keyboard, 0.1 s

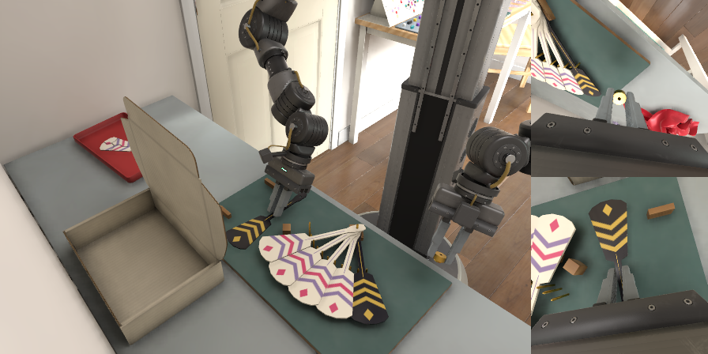R -11 678 685, -38 87 -33, -66 0 75, 11. L 297 604 477, -34 88 -32, 87 16 -47, 20. Base. Camera 705, -3 64 77, 100 5 0

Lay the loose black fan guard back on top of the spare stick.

R> r14 x11 L> x20
